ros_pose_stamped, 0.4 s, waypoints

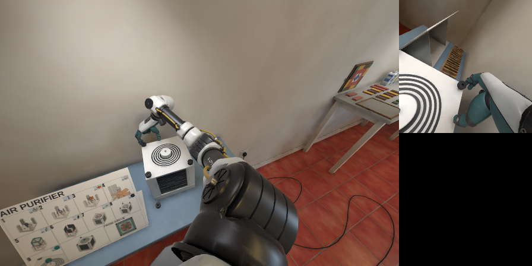R 514 -480 225, 0 1 -100, 78 63 0, 74, tips 15 4 125, 25 95 125, 6 91 125, -10 40 66, -22 39 59. Base. Head -64 42. Camera 30 -80 795, 32 -66 -67, -90 -44 0
pose: {position: {x: 0.5137, y: -0.4801, z: 0.2250}, orientation: {x: -0.430, y: -0.903, z: -0.002, w: 0.003}}
gripper: {position: 0.0740}
thumb: {thumb_x: 0.0148, thumb_y: 0.0041, thumb_z: 0.1247}
index: {index_x: 0.0246, index_y: 0.0950, index_z: 0.1250}
middle: {middle_x: 0.0062, middle_y: 0.0912, middle_z: 0.1255}
ring: {ring_x: -0.0099, ring_y: 0.0400, ring_z: 0.0657}
little: {little_x: -0.0217, little_y: 0.0395, little_z: 0.0593}
base: {forward: 0.0000, left: 0.0000, turn_left: 0.000}
head: {pan: -1.115, tilt: 0.734}

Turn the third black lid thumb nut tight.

pose: {position: {x: 0.4846, y: -0.4888, z: 0.2250}, orientation: {x: -0.433, y: -0.901, z: 0.001, w: 0.002}}
gripper: {position: 0.0680}
thumb: {thumb_x: 0.0150, thumb_y: 0.0041, thumb_z: 0.1246}
index: {index_x: 0.0233, index_y: 0.0845, index_z: 0.1253}
middle: {middle_x: 0.0063, middle_y: 0.0895, middle_z: 0.1253}
ring: {ring_x: -0.0099, ring_y: 0.0399, ring_z: 0.0657}
little: {little_x: -0.0216, little_y: 0.0396, little_z: 0.0591}
base: {forward: -0.0002, left: -0.0001, turn_left: -0.001}
head: {pan: -1.113, tilt: 0.733}
